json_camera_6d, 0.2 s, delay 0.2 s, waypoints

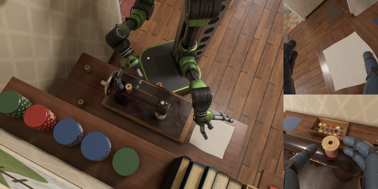R -61 -40 1069, -6 96 26, -100 -7 1, 51, tips 0 -35 146, 12 33 147, -12 33 147. L 371 166 1093, 72 52 46, -68 64 34, 126, tips 0 75 145, 12 -74 147, -12 -74 147. Camera 1271, -1 -31 -95
{"right": {"position": [-0.061, -0.040, 1.069], "rotation": [-0.026, 0.260, -0.965, -0.998, -0.066, 0.009], "gripper": 0.051, "thumb": [0.000, -0.035, 0.146], "index": [0.012, 0.033, 0.147], "middle": [-0.012, 0.033, 0.147]}, "left": {"position": [0.371, 0.166, 1.093], "rotation": [0.122, 0.565, -0.816, -0.683, 0.645, 0.344], "gripper": 0.126, "thumb": [0.000, 0.075, 0.145], "index": [0.012, -0.074, 0.147], "middle": [-0.012, -0.074, 0.147]}}

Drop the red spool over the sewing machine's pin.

{"right": {"position": [-0.061, -0.110, 1.050], "rotation": [-0.026, 0.260, -0.965, -0.998, -0.066, 0.009], "gripper": 0.075, "thumb": [0.000, -0.046, 0.146], "index": [0.012, 0.045, 0.146], "middle": [-0.012, 0.045, 0.147]}, "left": {"position": [0.371, 0.166, 1.093], "rotation": [0.122, 0.565, -0.816, -0.683, 0.644, 0.344], "gripper": 0.126, "thumb": [0.000, 0.075, 0.145], "index": [0.012, -0.074, 0.147], "middle": [-0.012, -0.074, 0.147]}}
